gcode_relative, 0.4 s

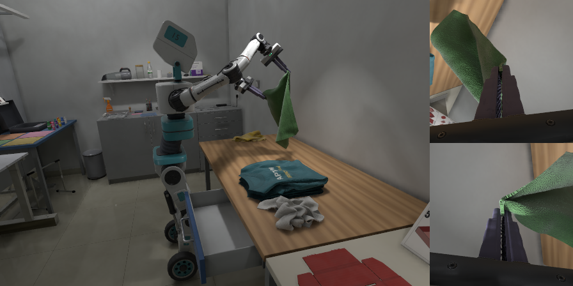R 697 -213 1340, 71 -10 -70, -64 33 -70, 3. L 616 -59 1187, 69 -47 -55, 72 54 44, 4. Base. Camera -79 -1556 1381, 22 93 -29, 97 -24 -5

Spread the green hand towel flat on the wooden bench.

T1 G91 G1 X21.8 Y-6.6 Z-20.2 A2.3 B-2.5 C7.3 S5.0
T2 G91 G1 X40.8 Y28.5 Z21.5 A10.0 B-3.7 C-2.7 S5.2
